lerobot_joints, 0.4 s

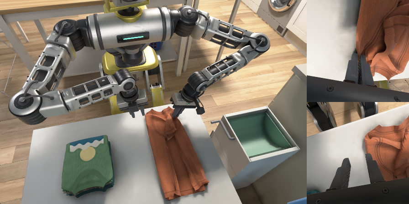R joints 80 28 -94 132 -105 81 -71, 264 -27 774, 0 16 -99, 6 98 16, 31. L joints 66 64 -94 137 69 -62 -105, 272 142 721, 0 -33 -94, 2 -94 33, 3. Torso joints 283. Base. Camera 727 -79 1439, -60 15 -79, 24 97 1
{"right_j1.pos": 79.5, "right_j2.pos": 28.0, "right_j3.pos": -94.0, "right_j4.pos": 132.3, "right_j5.pos": -105.4, "right_j6.pos": 80.6, "right_j7.pos": -71.4, "right_grip.pos": 28, "left_j1.pos": 65.8, "left_j2.pos": 63.8, "left_j3.pos": -94.2, "left_j4.pos": 137.0, "left_j5.pos": 68.8, "left_j6.pos": -62.1, "left_j7.pos": -105.0, "left_grip.pos": 3, "t1.pos": 282.7, "forward.pos": 0.0, "left.pos": 0.0, "turn_left.pos": 0.0}

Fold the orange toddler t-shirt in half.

{"right_j1.pos": 79.2, "right_j2.pos": 21.5, "right_j3.pos": -95.8, "right_j4.pos": 127.0, "right_j5.pos": -105.7, "right_j6.pos": 82.5, "right_j7.pos": -71.8, "right_grip.pos": 28, "left_j1.pos": 61.7, "left_j2.pos": 72.4, "left_j3.pos": -93.5, "left_j4.pos": 134.6, "left_j5.pos": 79.2, "left_j6.pos": -46.7, "left_j7.pos": -121.2, "left_grip.pos": 0, "t1.pos": 282.8, "forward.pos": -0.1, "left.pos": 0.0, "turn_left.pos": 0.0}
